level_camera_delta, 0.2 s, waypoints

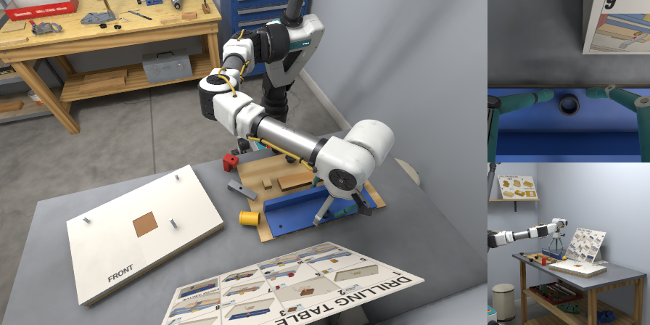R 223 621 292, 0 100 1, -97 0 24, 82, tips 0 -32 200, 31 18 200, -65 37 200. Base. Camera 654, -2 79 61, 100 2 0

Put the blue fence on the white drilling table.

R500500500500500500493t500506500i495497500m500500500 B500500500
